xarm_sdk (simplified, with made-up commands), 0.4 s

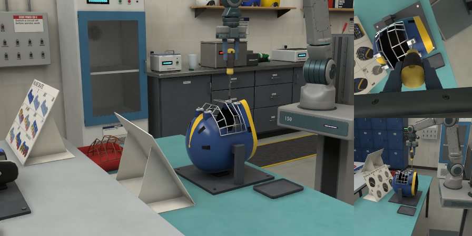R 444 -163 1216, 0 0 -100, -88 48 0, 31. Base. Camera 1641 933 1331, -63 -75 -22, -77 64 -1
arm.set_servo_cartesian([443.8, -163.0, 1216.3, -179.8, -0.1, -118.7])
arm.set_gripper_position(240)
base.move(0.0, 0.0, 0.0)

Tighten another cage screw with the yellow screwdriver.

arm.set_servo_cartesian([442.6, -164.7, 1217.2, -179.7, -0.1, -65.0])
arm.set_gripper_position(167)
